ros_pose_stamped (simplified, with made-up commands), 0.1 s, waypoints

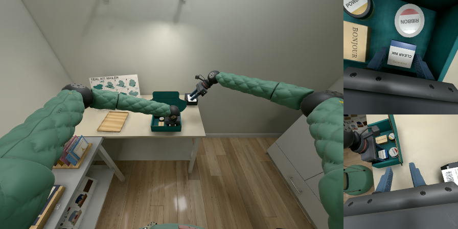R 906 -155 1024, 0 64 -77, 100 0 0, 40. L 794 -7 820, 26 1 -97, 1 -100 0, 64. Base. Head 0 42. Camera 152 -3 1542, 73 0 -68, 0 -100 0
right_pose: {position: {x: 0.9065, y: -0.1549, z: 1.0241}, orientation: {x: -0.665, y: -0.663, z: -0.241, w: 0.242}}
right_gripper: {position: 0.0400}
left_pose: {position: {x: 0.7938, y: -0.0073, z: 0.8199}, orientation: {x: -0.991, y: -0.005, z: -0.130, w: 0.003}}
left_gripper: {position: 0.0638}
base: {forward: 0.0000, left: 0.0000, turn_left: 0.000}
head: {pan: -0.001, tilt: 0.734}

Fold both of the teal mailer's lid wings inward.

right_pose: {position: {x: 0.9065, y: -0.1545, z: 1.0242}, orientation: {x: -0.670, y: -0.661, z: -0.240, w: 0.240}}
left_pose: {position: {x: 0.7920, y: -0.0072, z: 0.8531}, orientation: {x: -0.991, y: -0.002, z: -0.134, w: -0.001}}
base: {forward: -0.0001, left: 0.0000, turn_left: 0.001}
head: {pan: 0.002, tilt: 0.734}
